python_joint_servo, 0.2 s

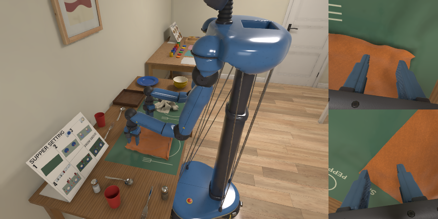R joints -12 7 96 2 -102 -35, 473 -123 828, 1 3 -100, -74 67 1, 46. L joints -7 8 95 0 -102 -86, 488 166 828, 2 0 -100, 100 -6 3, 46. Torso joints 706. Base. Camera 53 1017 1719, 21 -80 -56, -97 -25 -1
right.servo_j([-0.215, 0.125, 1.678, 0.032, -1.785, -0.618])
right.gripper.move(0.046)
left.servo_j([-0.120, 0.141, 1.659, 0.000, -1.774, -1.510])
left.gripper.move(0.046)
torso.move(0.706)
base.move(0.000, 0.000, 0.000)

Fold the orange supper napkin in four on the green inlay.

right.servo_j([-0.210, 0.158, 1.632, 0.025, -1.774, -0.782])
left.servo_j([-0.121, 0.183, 1.601, 0.001, -1.764, -1.513])
